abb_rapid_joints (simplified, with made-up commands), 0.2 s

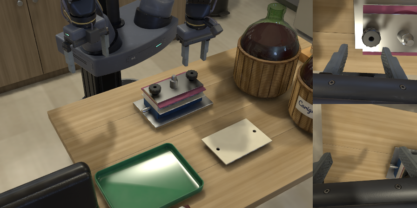R joints 17 -1 -1 100 -20 76 -15, 347 -393 194, 0 0 -100, 0 100 0, 110. L joints -27 63 32 48 -42 92 -144, 518 -124 151, -1 1 -100, -29 -96 0, 55. Torso joints 347. Camera 1163 -922 835, -54 53 -65, 70 71 0
T_ROB_R: MoveAbsJ [17.4,-1.2,-1.2,99.8,-19.6,75.6,-14.7], v10, fine, tool0;
T_ROB_R: g_MoveTo 110.0;
T_ROB_L: MoveAbsJ [-27.2,63.1,32.3,47.6,-41.9,91.7,-144.2], v10, fine, tool0;
T_ROB_L: g_MoveTo 54.7;
Set_torso [346.9];

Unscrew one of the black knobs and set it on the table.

T_ROB_L: MoveAbsJ [-27.3,65.8,34.6,45.4,-44.7,91.7,-164.0], v100, fine, tool0;
